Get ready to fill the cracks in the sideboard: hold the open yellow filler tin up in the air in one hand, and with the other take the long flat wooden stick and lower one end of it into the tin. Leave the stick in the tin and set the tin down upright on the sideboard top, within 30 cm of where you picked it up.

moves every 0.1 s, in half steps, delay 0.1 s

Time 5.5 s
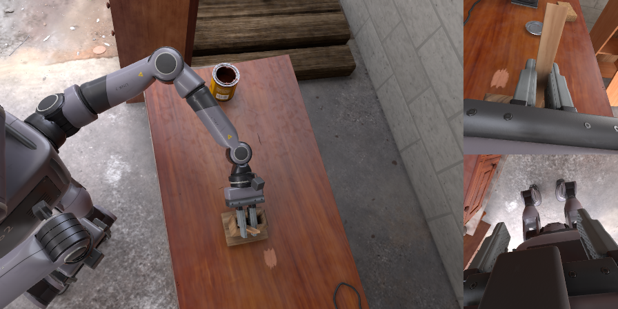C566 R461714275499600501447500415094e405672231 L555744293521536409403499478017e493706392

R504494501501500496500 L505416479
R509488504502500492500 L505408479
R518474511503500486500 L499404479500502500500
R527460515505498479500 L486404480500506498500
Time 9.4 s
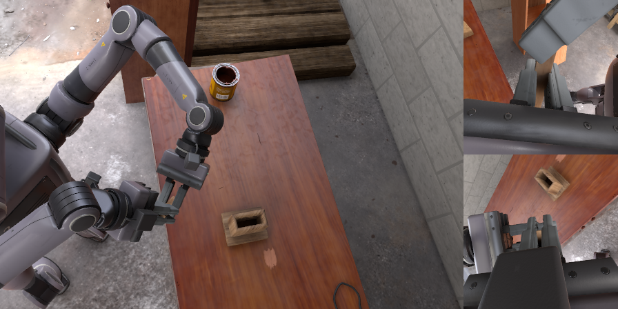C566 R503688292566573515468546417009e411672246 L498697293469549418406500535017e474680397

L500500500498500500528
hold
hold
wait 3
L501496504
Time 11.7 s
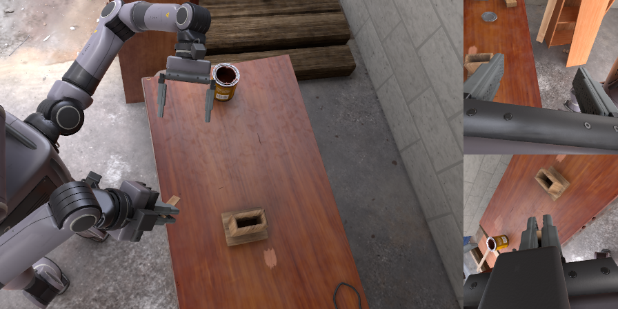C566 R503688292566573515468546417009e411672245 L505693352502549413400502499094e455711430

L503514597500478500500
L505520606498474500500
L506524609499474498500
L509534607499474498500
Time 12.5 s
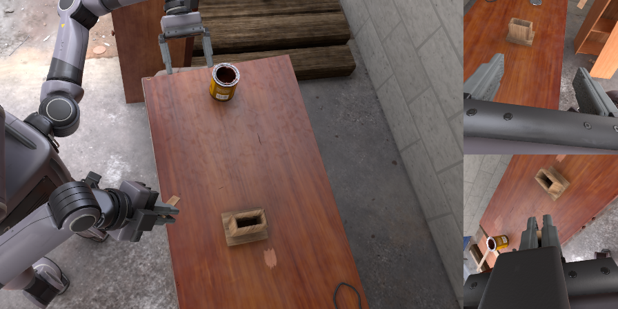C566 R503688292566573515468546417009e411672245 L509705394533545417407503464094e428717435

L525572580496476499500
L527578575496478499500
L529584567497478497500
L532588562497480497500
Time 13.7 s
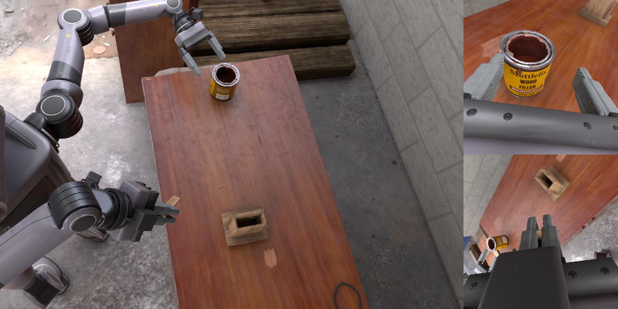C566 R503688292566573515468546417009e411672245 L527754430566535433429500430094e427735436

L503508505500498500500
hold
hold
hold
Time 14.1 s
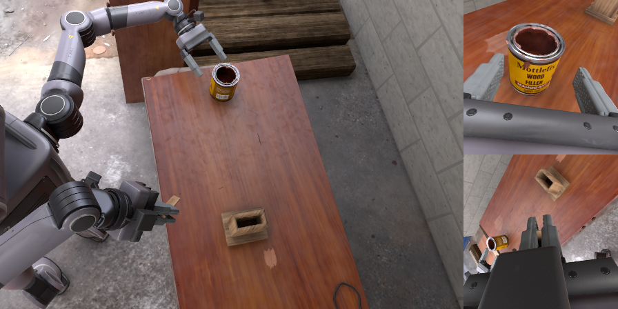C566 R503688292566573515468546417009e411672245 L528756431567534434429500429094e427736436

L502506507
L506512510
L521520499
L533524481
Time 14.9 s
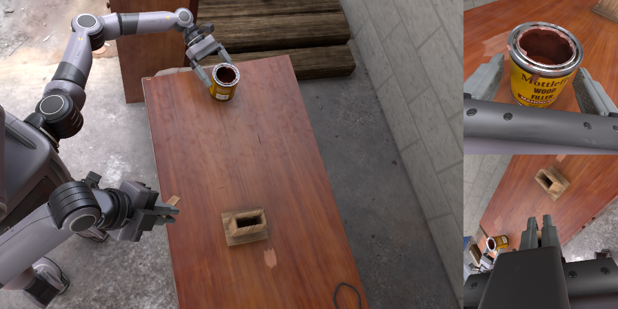C566 R503688292566573515468546417009e411672245 L537763426566534434429500429094e434737435

L527512474
L516508483
L508504494
hold
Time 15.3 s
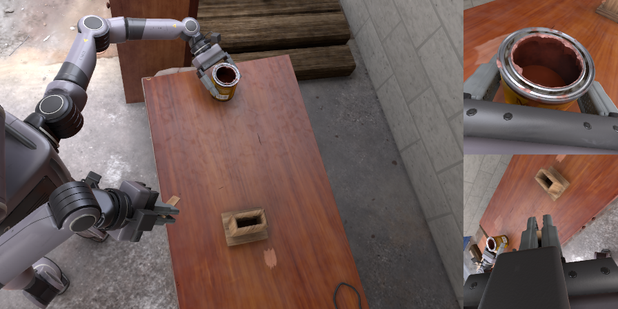C566 R503688292566573515468546417009e411672245 L542765421567534434429500429094e438738435

L500500500
L498500500500500500460
L498500500500500500460
L500500500500500500460
hold
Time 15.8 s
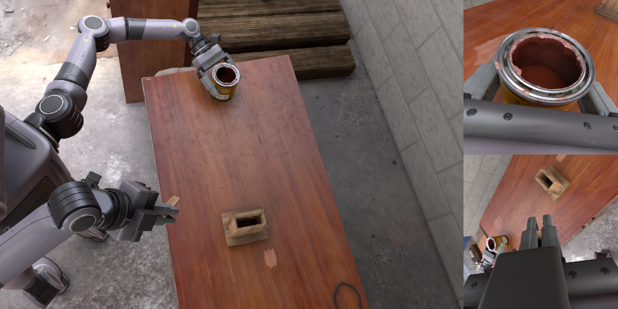C566 R503688292566573515468546417009e411672245 L542765421567534434429500429091e438738435

L500502500500500500490
L500502500500500500490e498506500
L500502500500500500490e498506500
Le498504500
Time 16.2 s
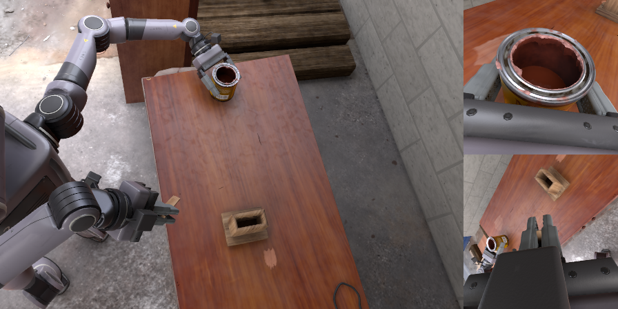C566 R503688292566573515468546417009e411672246 L542765421567534434429500429090e438738435

hold
hold
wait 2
L500492500
L500480500
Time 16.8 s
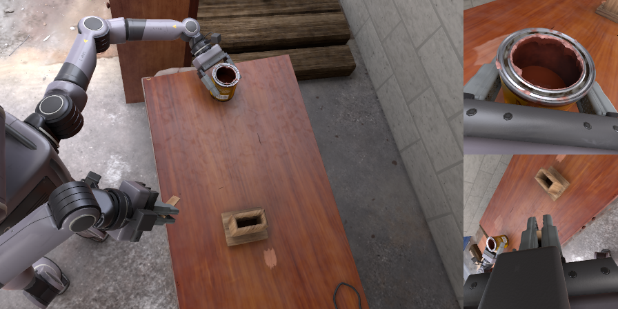C566 R503688292566573515468546417009e411672246 L542765421566534434429500429090e438739435

L500456500
L499438498
L495420486500502498500
L491414471500504498500
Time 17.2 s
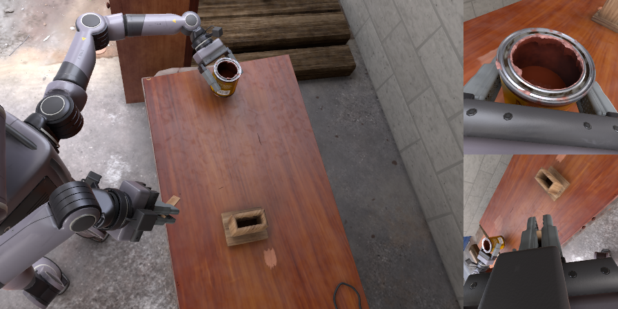C566 R503688292566573515468546417009e411672246 L542756420566534434429500429090e437736435

L483426442500508500500
L476448416500512500500
L470472398498514500500e479498501
L467486391498516500500e484506500
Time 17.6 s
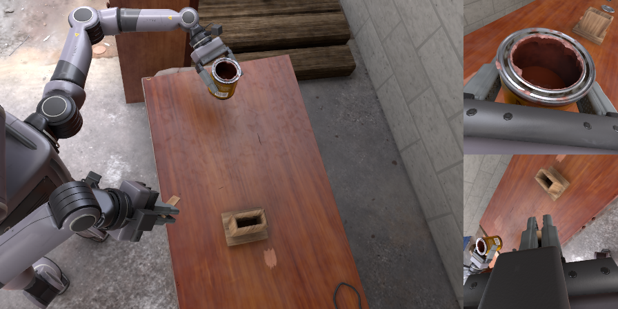C566 R503688292566573515468546417009e411672246 L537742404561535429424500435090e433731436

L466494389500518500500
L466496389500516500500
L464496388500516500500
L465494390500516500500
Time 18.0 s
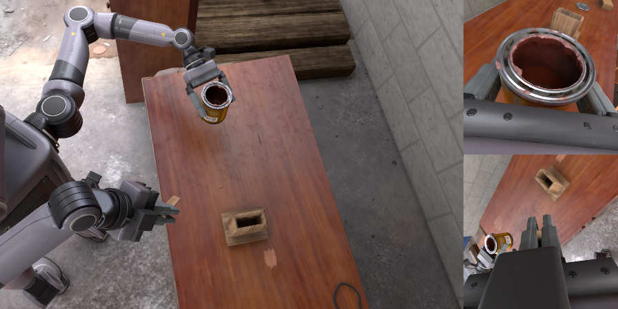C566 R503688292566573515468546417009e411672245 L530742380552535422417500444090e431730436

L465496390500518500500
L466496389500518500500
L465496390500516500500
L466496389500516500500
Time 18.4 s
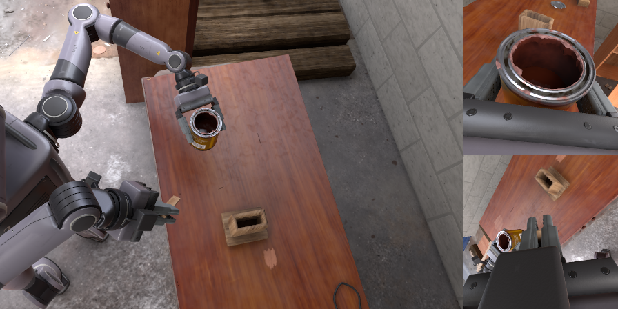C566 R503688292566573515468546417009e411672245 L524741360543535417411500454090e434728436

L467496391500516498500
L465496390498516500500e558490490
L465496390498516500500e565494487
L467494393500516500500e575492479
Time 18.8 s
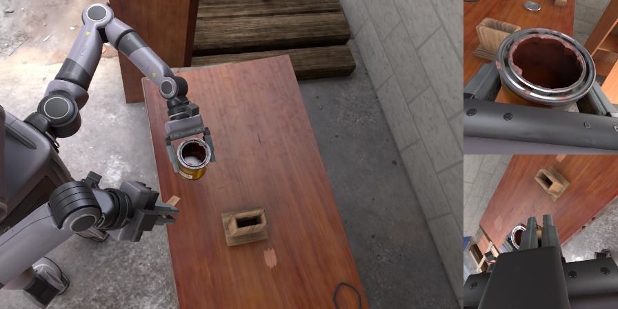C566 R503688292566573515468546417009e411672245 L515741334532534412406500465090e448725434

L469496393500516500500e583494473
L470496398500514500500
L475496418500510500500
L480496439500508500500
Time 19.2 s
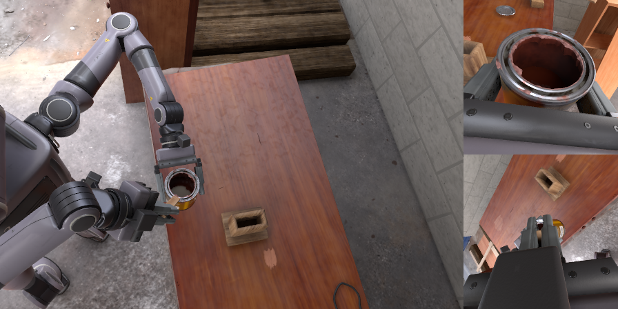C566 R503688292566573515468546417009e411672246 L509740315524534409403500475090e461724429

L486496455500506498500
L490496467500506498500
L495498480
hold
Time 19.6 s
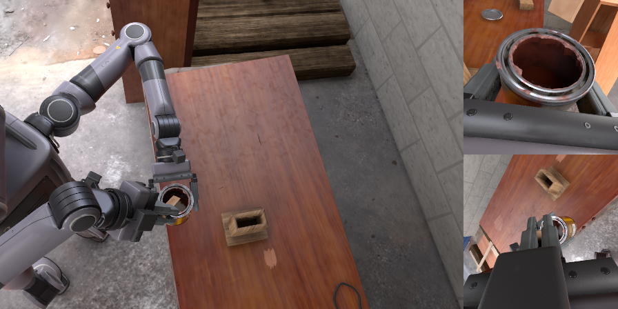C566 R503688292566573515468546417009e411672246 L506740305519534408402500480090e471727423

hold
hold
R499510498
R497524497
R497546495
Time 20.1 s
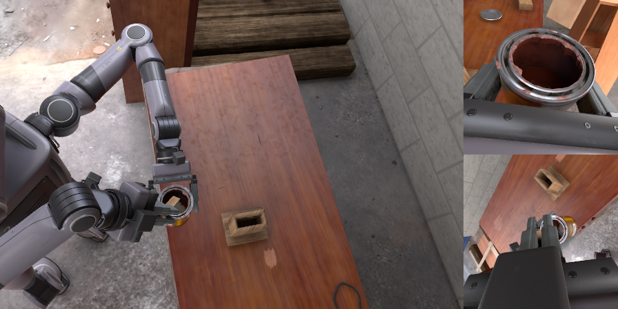C566 R503690292566573515468546417009e410672244 L506740306519534408402500479090e471727423

R497560497e494498476
R501570504
R504568516
R506570524
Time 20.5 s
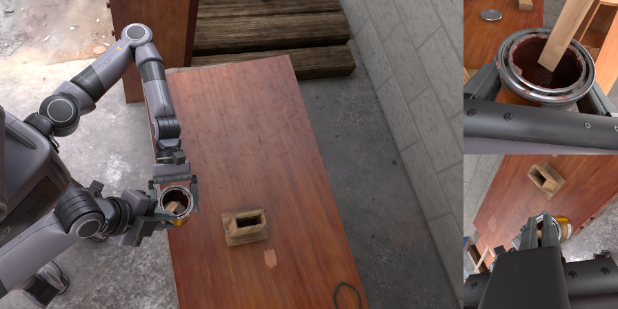C566 R503702292566573515468546417009e410672241 L506740306519534408402500479090e471727423

R508566527
R507556522
R505548520
R505534514
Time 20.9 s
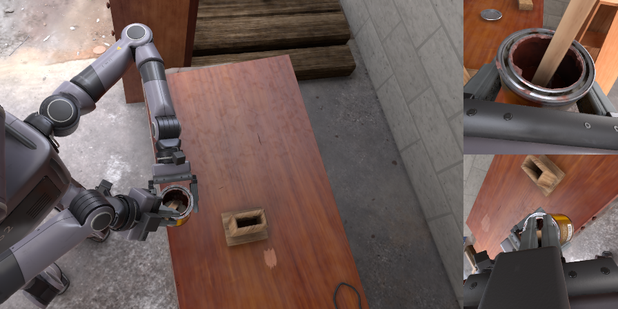C566 R505716298566573515468546417009e414675243 L506740306519535408402500479090e471727423

R504524509500500500540
R501512504500500500540
R500504502500500500540
R500500500500500500540
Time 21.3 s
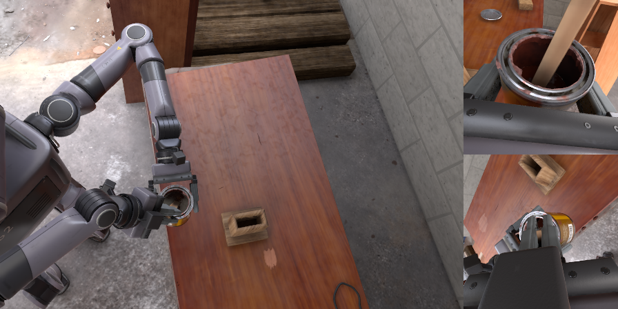C566 R505719299566573515468546417009e415676243 L506740306519534408402500479090e471727423

R500498500500500500540
R498498500500500500521
hold
R500500500
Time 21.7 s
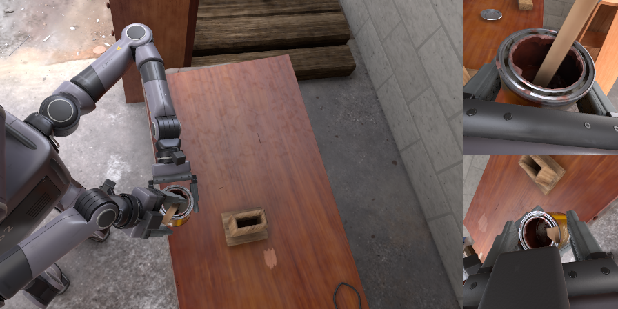C566 R505719299566573515468546417068e414675243 L506740306519534408402500479090e471727423

hold
R500500500
hold
hold
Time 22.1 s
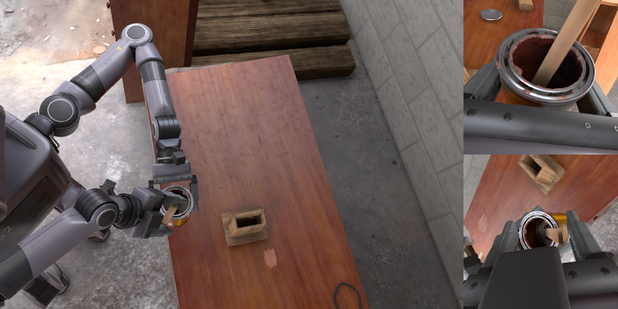C566 R505719299566573515468546417068e415676243 L506740306519534408402500479090e471727423

hold
hold
hold
hold
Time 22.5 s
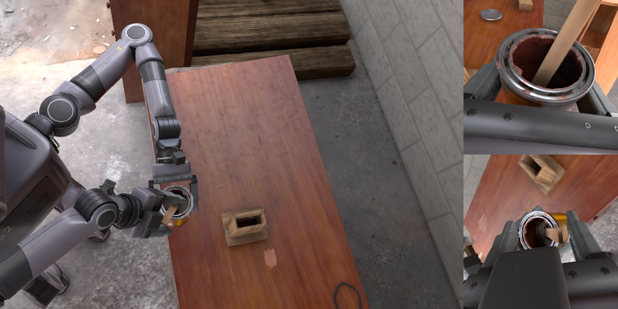C566 R505719299566573515468546417068e415676243 L506740306519534408402500479090e471727423

R492492498
R481480495
R465462491
R450448488500500500526e457468481 L500498502
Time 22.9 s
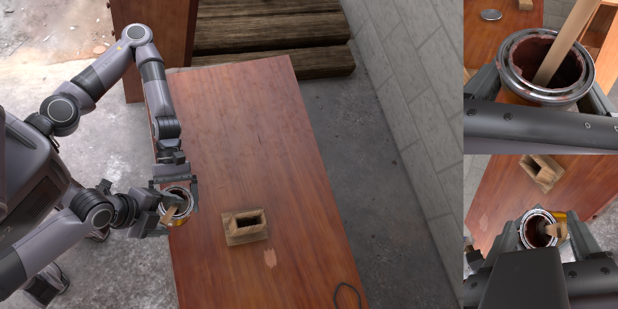C566 R503716298566573515468546417068e413674243 L506740306519534408402500479090e471727423

R440442477e448466471 L503498513500498500500
R436444466e444470461 L508498527500496500500
R442458453 L511498540500494500500
R447472446 L514500551500492500500
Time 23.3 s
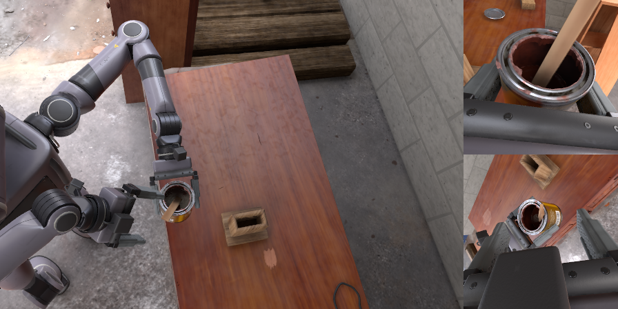C566 R489704291567573515468546417094e400667234 L508740310522535409403500477090e467725426

R460484455 L520502569500490500500
R474492471 L526500587500488500500e426492531
R488498489 L532500603498486500500e419504529
L531500607498486500500e422508522
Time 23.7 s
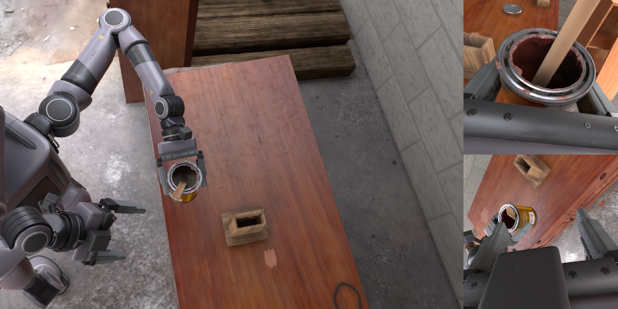C566 R483701285567573515468546417094e394667227 L513740328530534411405500468090e452724432

R500500500 L533502607500484500500e427514519
L531502607500484500500
L533502609500484500500
L533502607500484500500
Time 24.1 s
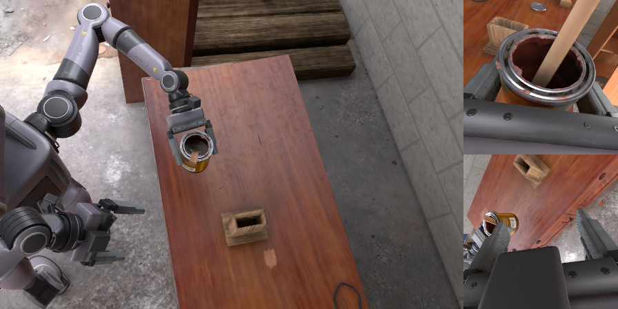C566 R483701285566573515468546417094e394666227 L520741351540534415409500458090e438727436

L534500605500484500500
L533502609500484500500
L533502609502484500500
L533502607502484500500
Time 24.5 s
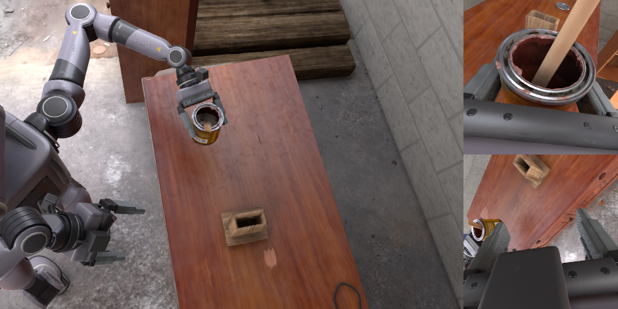C566 R483701285566573515468546417094e394667227 L528742373549534420415500448090e432729436

L533500607500484500500e496516499
L531500607500484500500e500512500
L533502609500484500500e506510499
L533504607500484500500e516502500
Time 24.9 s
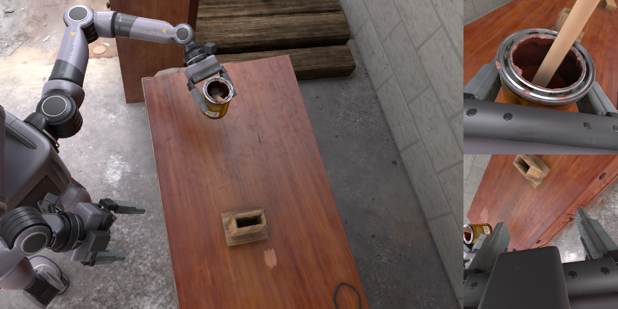C566 R483702285566573515468546417094e394667227 L534742396558535426421500438090e431731436

L534506605500484500500e523504499
L529514598500486500500
L523532582500488500500
L518552560500490500500
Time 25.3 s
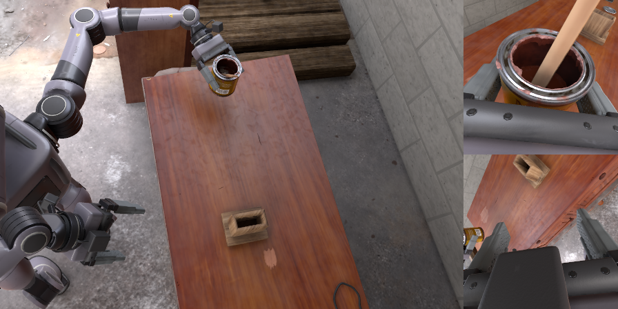C566 R483701285566573515468546417094e394666227 L541746417565534432428500431090e436732436

L509564529
L503566511
L500560502
L500548500
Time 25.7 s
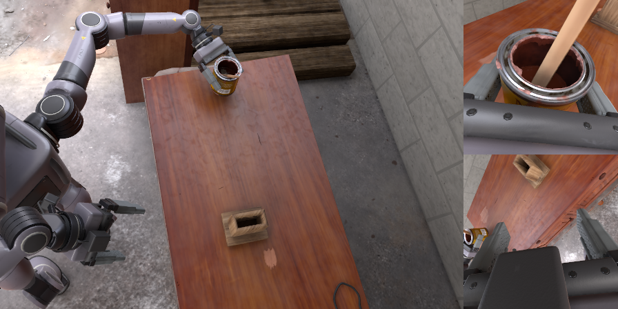C566 R483701285566573515468546417094e394666227 L542758421567534434429500429090e437735435

L499532498
L498520500
L498512500
L500508500
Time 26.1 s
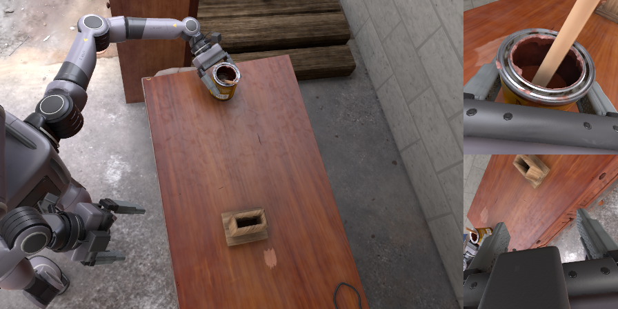C566 R483701285566573515468546417094e394666227 L542765421567535434430500429090e438737435

L500504500
L500504500
hold
hold
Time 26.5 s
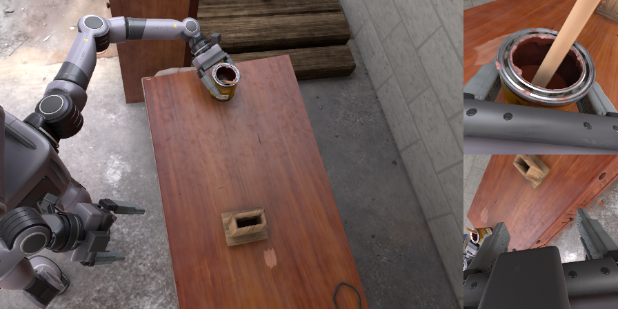C566 R483701285566573515468546417094e394666227 L542765421567534434430500429090e438738435

L500500500500500500500
hold
hold
hold
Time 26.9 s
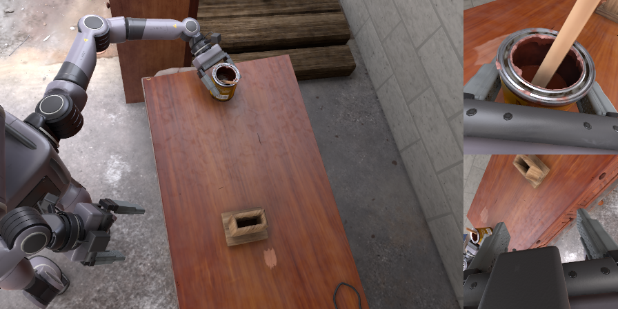C566 R483701285566573515468546417094e394666227 L542765421567534434430500429090e438738435

L500498500
hold
hold
hold
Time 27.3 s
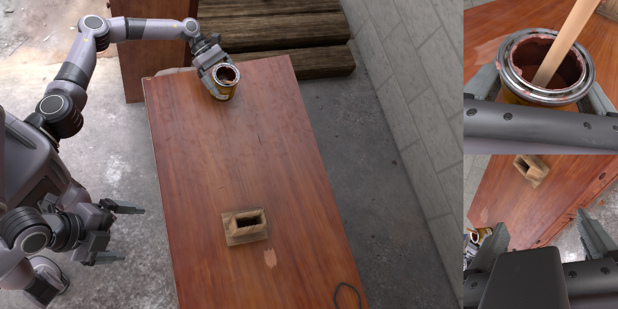C566 R483701285566573515468546417094e394666227 L542765421567534434429500429090e438738435

L500500500500500500510
hold
hold
hold
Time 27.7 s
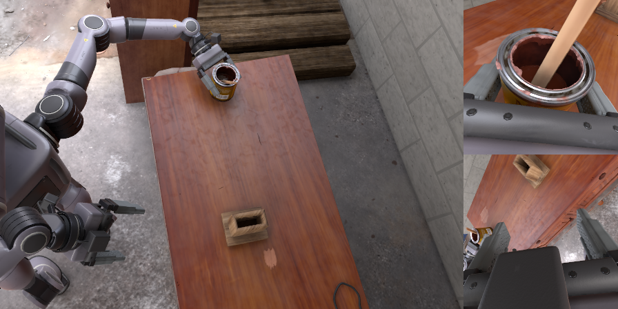C566 R483701285566573515468546417094e394666227 L542765421567534434429500429090e438738435

hold
hold
L498500501
L492498508
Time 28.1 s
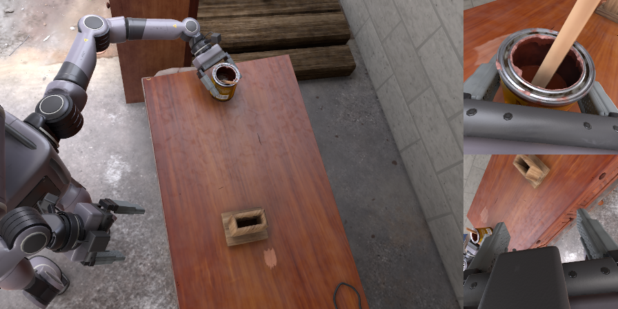C566 R483701285566573515468546417094e394666227 L542765421567534434429500429094e438738435

L481496518
L467488533
L456478543
L451474548
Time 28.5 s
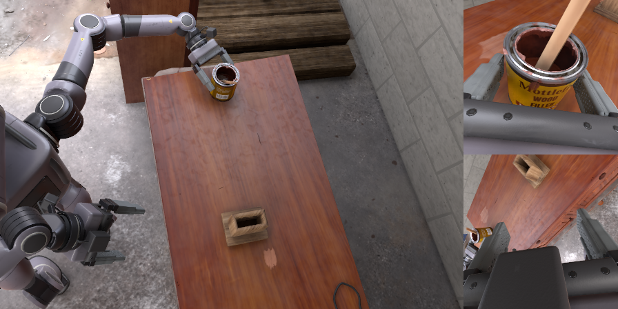C566 R483701285566573515468546417094e394666227 L537763426567534434430500429094e435737435

L449472549
L451466550
L454462546
L467470533
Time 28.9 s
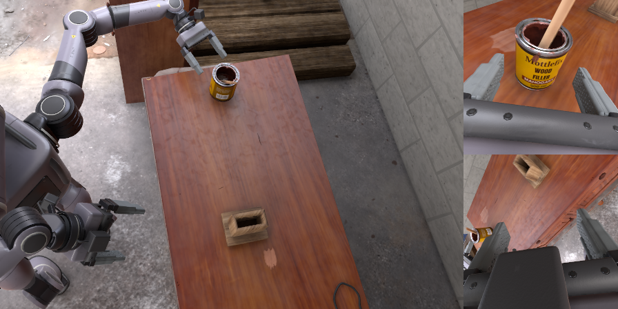C566 R483701285566573515468546417094e394666227 L527757436567534434430500429094e429735436

L479480519
L492490508
L497496503
hold
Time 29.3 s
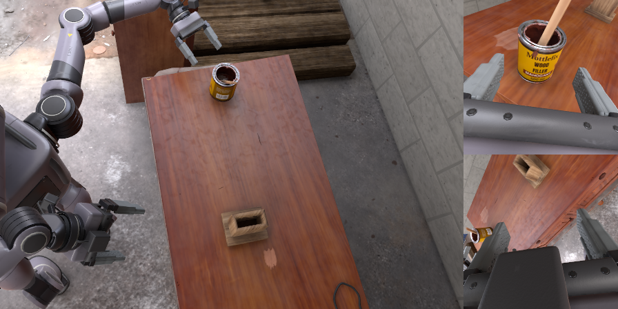C566 R483701285566573515468546417094e394666227 L523753440567534434429500429094e427733436

hold
hold
hold
hold
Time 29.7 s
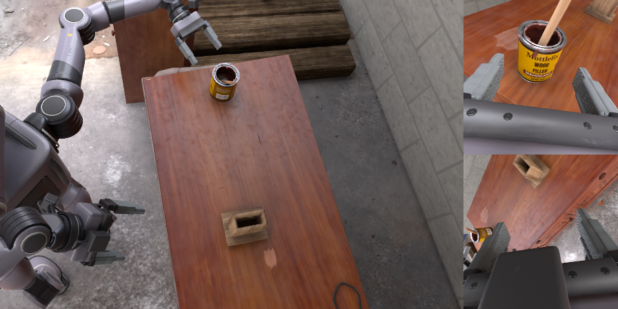C566 R483701285566573515468546417094e394666227 L523753440567534434429500429094e427733436

hold
hold
hold
hold
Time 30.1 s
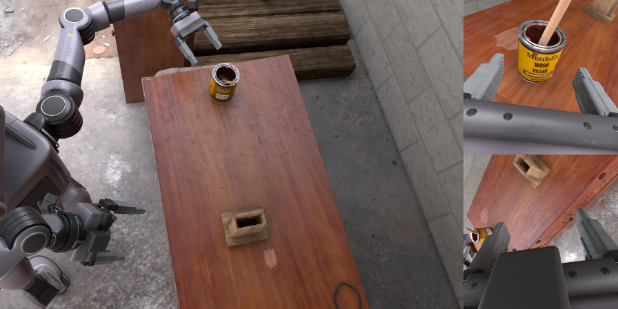C566 R483701285566573515468546417094e394666227 L523753440567534434429500429094e427733436

hold
hold
hold
hold
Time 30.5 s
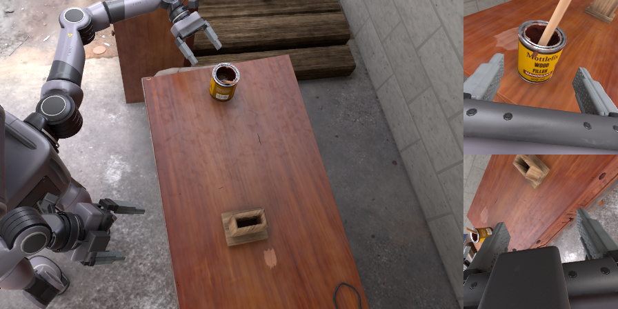C566 R483701285566573515468546417094e394666227 L523753440567534434429500429094e427733436

hold
hold
hold
hold
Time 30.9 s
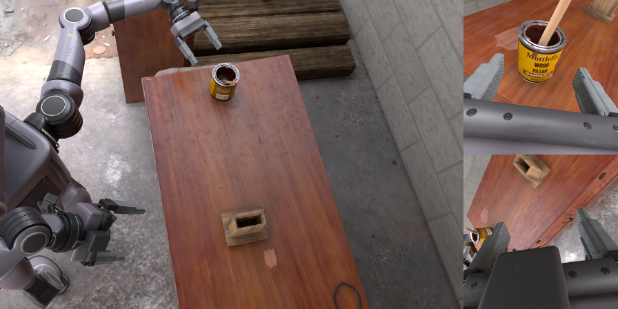C566 R483701285566573515468546417094e394666227 L523753440567534434429500429094e427733436

done
